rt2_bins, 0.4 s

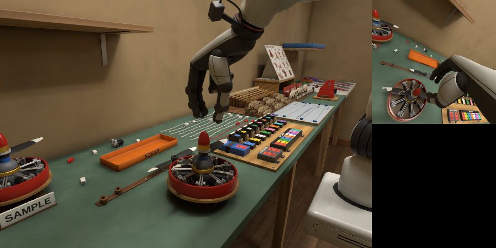R 409 347 194, 1 -1 -100, 95 -32 2, 43, tips 21 34 177, 33 99 178, 9 99 178, -14 57 94, -31 56 85. Base. Camera 111 821 334, 59 -76 -29, -79 -62 1

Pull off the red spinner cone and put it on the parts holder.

0 119 147 130 128 128 125 173 128 128 128 128 128 128 128 128 128 128 128 128 128 128 128 128 128 128
